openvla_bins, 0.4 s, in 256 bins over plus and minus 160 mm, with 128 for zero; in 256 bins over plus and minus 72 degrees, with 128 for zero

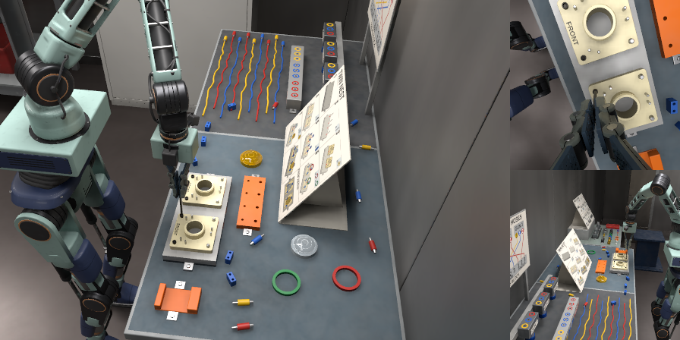R -190 48 1165, -5 72 70, 99 14 -8, 4. Base. Camera 1001, 4 -71 -70

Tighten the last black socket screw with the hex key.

126 129 127 132 63 64 0 128 128 128
